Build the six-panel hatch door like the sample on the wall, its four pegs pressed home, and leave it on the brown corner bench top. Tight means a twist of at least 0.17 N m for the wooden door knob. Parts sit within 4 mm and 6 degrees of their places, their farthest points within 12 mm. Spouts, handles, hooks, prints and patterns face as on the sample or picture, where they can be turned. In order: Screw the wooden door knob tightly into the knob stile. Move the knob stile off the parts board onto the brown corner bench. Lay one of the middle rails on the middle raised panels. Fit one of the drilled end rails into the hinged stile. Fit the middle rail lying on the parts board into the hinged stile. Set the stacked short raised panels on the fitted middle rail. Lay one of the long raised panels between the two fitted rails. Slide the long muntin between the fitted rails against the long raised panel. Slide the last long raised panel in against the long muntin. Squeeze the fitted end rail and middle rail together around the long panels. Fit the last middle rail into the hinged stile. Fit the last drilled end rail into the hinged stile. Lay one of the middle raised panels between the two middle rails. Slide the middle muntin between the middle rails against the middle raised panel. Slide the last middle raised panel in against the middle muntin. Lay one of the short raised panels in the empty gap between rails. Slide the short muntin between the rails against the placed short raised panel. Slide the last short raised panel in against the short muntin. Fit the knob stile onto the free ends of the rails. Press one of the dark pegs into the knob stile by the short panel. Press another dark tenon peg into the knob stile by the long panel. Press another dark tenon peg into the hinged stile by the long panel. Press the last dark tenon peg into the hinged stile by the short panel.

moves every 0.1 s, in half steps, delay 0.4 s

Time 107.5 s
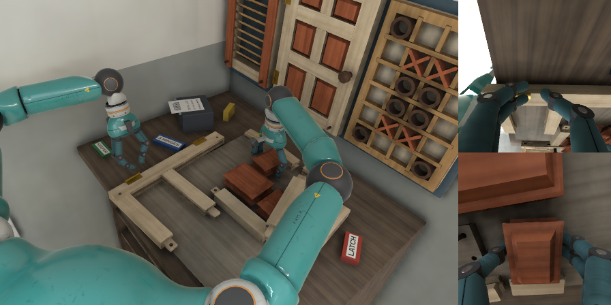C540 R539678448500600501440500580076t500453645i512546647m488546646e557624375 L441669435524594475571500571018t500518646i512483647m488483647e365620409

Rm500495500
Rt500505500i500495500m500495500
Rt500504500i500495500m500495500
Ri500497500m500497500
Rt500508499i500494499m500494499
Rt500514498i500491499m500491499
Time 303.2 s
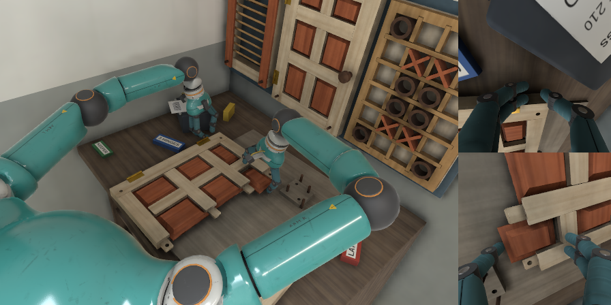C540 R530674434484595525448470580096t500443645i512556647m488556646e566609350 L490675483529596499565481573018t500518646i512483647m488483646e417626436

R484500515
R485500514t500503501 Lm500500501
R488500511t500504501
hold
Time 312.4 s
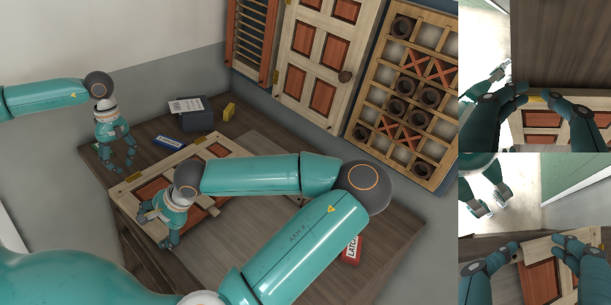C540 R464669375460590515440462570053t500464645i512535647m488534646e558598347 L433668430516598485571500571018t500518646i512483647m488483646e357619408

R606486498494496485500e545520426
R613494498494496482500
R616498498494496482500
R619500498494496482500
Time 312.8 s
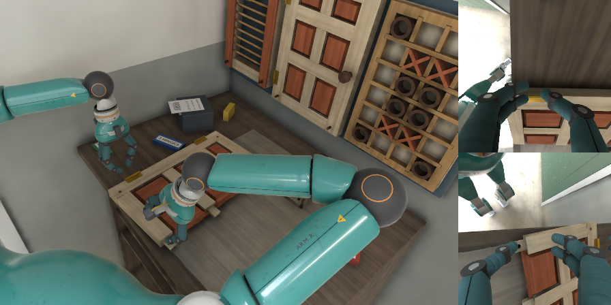C540 R471664375461591514439463570053t500464645i512535647m488534646e563598340 L433668430516598485571500571018t500518646i512483647m488483646e357619408

R619500498494496482500
R616500498495496484500
R616502498495496484500
R619502498494498482500
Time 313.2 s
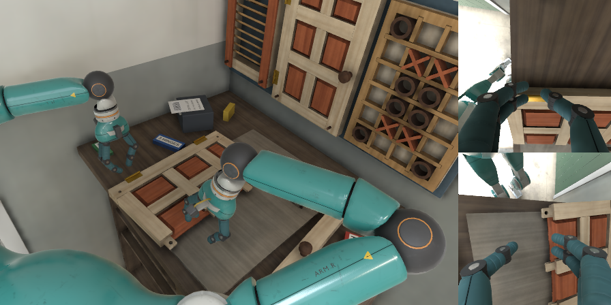C540 R496662375472595509433474570053t500464645i512535647m488534646e572604324 L433668430516598485571500571018t500518646i512483647m488483646e357619408

R619502498494496479500
R616502498496496478500
R606508501496496481500
R590516500496498485500
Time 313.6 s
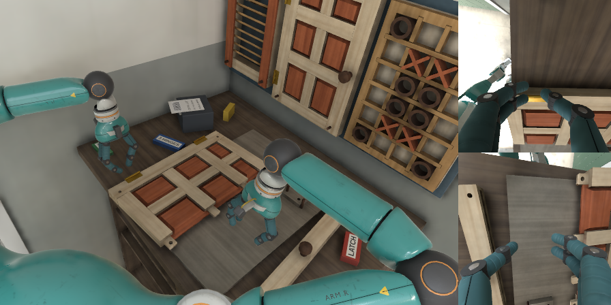C540 R522662374483598505429484568053t500464645i512535647m488534646e576610311 L433668430516598485571500571018t500518646i512483647m488483646e357619408

R563522500
R536522501
R514516499
R503506500
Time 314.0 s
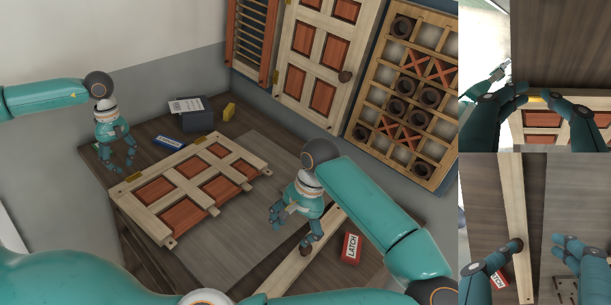C540 R547663373496600501425497567053t500464645i512535647m488534646e577613304 L433668430516598485571500571018t500518646i512483647m488483646e357619408

hold
hold
hold
R498516501
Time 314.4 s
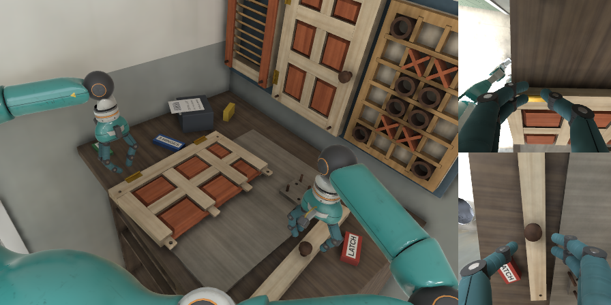C540 R557667373499600500425500567053t500464645i512535647m488534646e578614301 L433668430516598485571500571018t500518646i512483647m488483646e357619408

R500532503
R500538503
R498536501
R500532500
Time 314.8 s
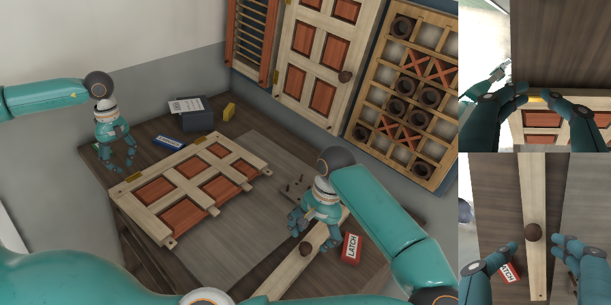C540 R557667373500600500425500567053t500464645i512535647m488534646e578614301 L433668430516598485571500571018t500518646i512483647m488483646e357619408

R500526500
R500516500
R500504500
hold
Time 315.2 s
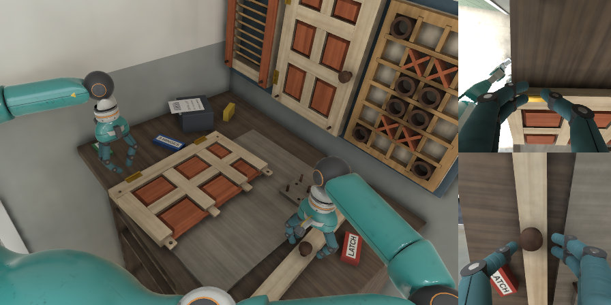C540 R557675374500600500425500566053t500464645i512535647m488534646e578615302 L433668430516598485571500571018t500518646i512483647m488483646e357619408

hold
Rt500505500i500495500m500495500
hold
Rt500505500i500495500
Rt500505500i500495500m500495500
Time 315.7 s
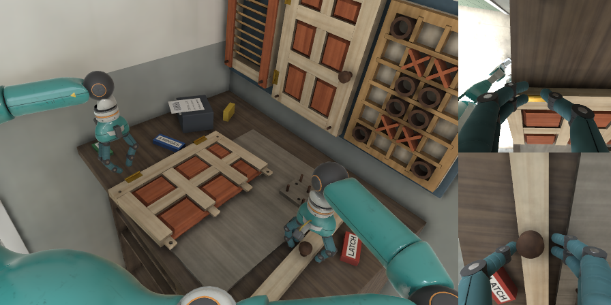C540 R557678374500600500425500567053t500464645i512535647m488534646e578615302 L433668430516598485571500571018t500518646i512483647m488483646e357619408

Rt500505500i500495500m500495500
Rt500502500i500495500
Rt500506498i500496499m500496499
Rt500519494i500486496m500487496
Rt500531487i500477492m500477492
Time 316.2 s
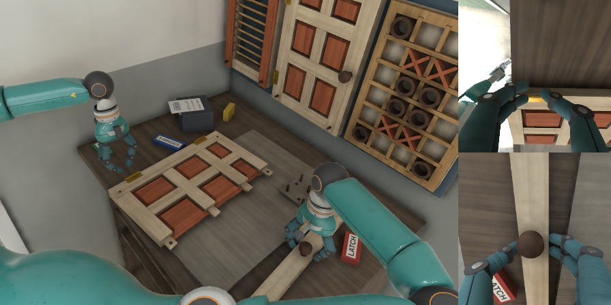C540 R557678374500600500425500567043t500469646i512530647m488530646e578615302 L433668430516598485571500571018t500518646i512483647m488483646e357619408

Rt500534485i500474491m500475491
Rt500534485i500474491m500474491
hold
R500488500i500473491
R498468501
R490446507
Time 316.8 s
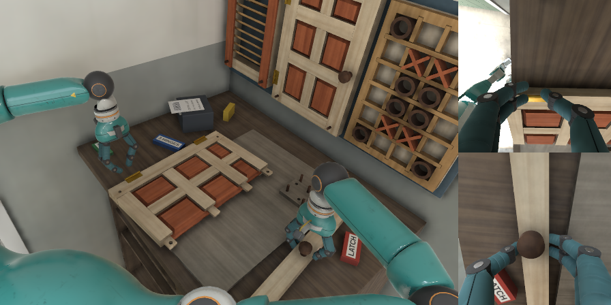C540 R557678374500600500425500567037t500473645i512527646m488527646e578615302 L433668430516598485571500571018t500518646i512483647m488483646e357619408

R475430516
R454432529500502500500
R432448546
R419468556499502498500e483472588
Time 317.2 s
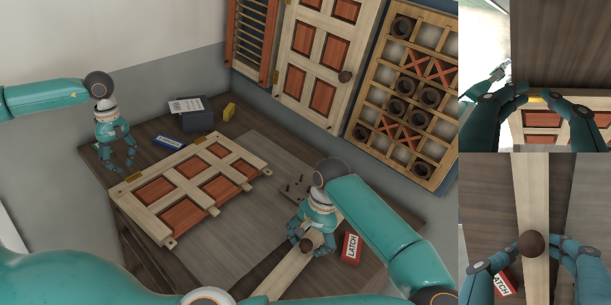C540 R556674374500600500425500567037t500473645i512527646m488527646e578615302 L433668430516598485571500571018t500518646i512483647m488483646e357619408

R415484556499502498500e477472590
R416494555500502500500e474478585
R416502555501502502500e468484584
R421510554501504502500e464488582
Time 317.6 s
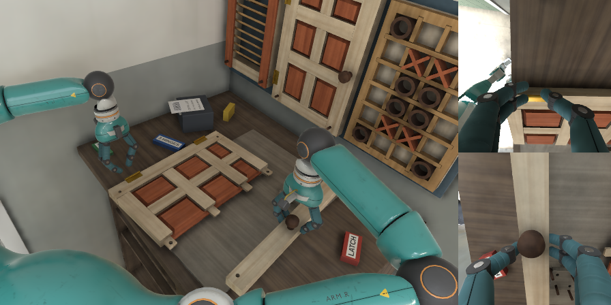C540 R544661382500600500426500567037t500473645i512527646m488527646e577612312 L433668430516598485571500571018t500518646i512483647m488483646e357619408

R424520552e462494579
R438528541
R465536524
R487532510
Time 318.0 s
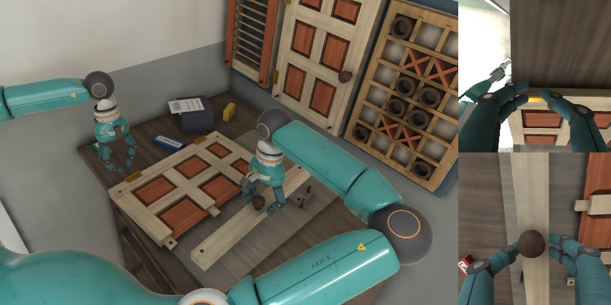C540 R526661394500600500427500569037t500473645i512527646m488527646e571607331 L433668430516598485571500571018t500518646i512483647m488483646e357619408

R497524502
R500514500
hold
hold
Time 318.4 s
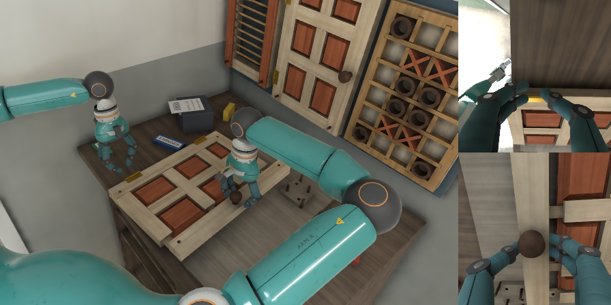C540 R515667402500600500428500569037t500473645i512527646m488527646e564607345 L433668430516598485571500571018t500518646i512483647m488483646e357619408

hold
hold
hold
R500504503498502501500 L499518496500498500500
R500510507498502504500 L500534490500496500500
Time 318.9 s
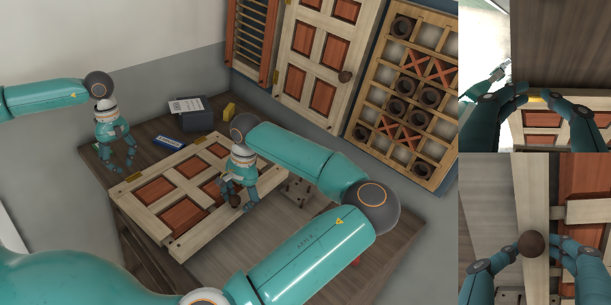C540 R514670402500600500428500569037t500473645i512527646m488527646e564608346 L433668430516598485571500571018t500518646i512483647m488483646e357619408

R499516506 L500534490
R498520501498500501500 L501524492500498500500
R499520498 L502516493
R498514501 L505508494
R498510501
